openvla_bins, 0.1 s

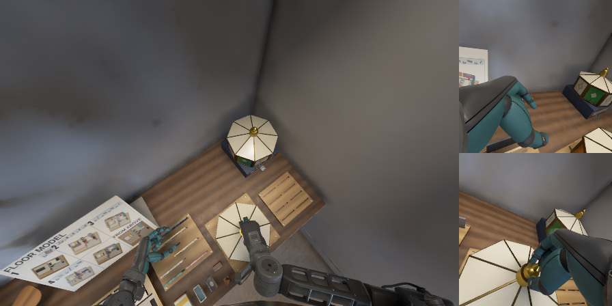R 62 303 724, -2 33 95, -22 -92 31, 18, tips 12 30 123, 24 64 125, 6 62 123, -10 40 62. L -219 311 684, 66 -8 75, 47 82 -32, 32, tips 15 -14 124, 15 -79 126, 6 -44 74, -10 -40 66. Base. Head -7 69. Camera 1738, 0 -36 -93

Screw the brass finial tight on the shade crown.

128 128 128 127 143 167 8 128 128 128 128 128 128 128 128 128 128 128 127 128 128 128 128 128 128 86 128 128 128 128 128 128 128 128 128 128 128 128 128 128 128 128 128
